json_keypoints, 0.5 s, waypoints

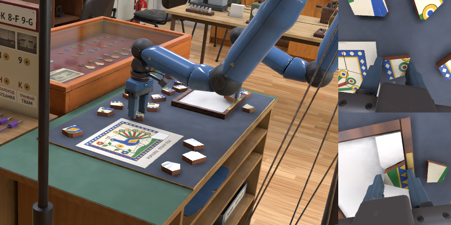R 473 -122 55, 0 0 -100, -94 -34 0, 44. L 558 286 32, 0 0 -100, 14 -99 0, 44. Base. Camera -601 1404 687, 62 -69 -37, -71 -70 10
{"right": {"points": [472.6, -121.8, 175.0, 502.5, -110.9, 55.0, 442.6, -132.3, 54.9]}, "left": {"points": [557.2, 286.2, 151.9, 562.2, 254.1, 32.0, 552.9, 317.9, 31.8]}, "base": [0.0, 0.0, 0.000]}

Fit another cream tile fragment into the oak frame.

{"right": {"points": [472.3, -122.6, 166.0, 497.7, -113.2, 46.0, 447.0, -131.4, 45.9]}, "left": {"points": [557.4, 286.2, 151.4, 561.7, 259.2, 31.4, 553.8, 313.2, 31.4]}, "base": [0.1, -0.2, 0.000]}
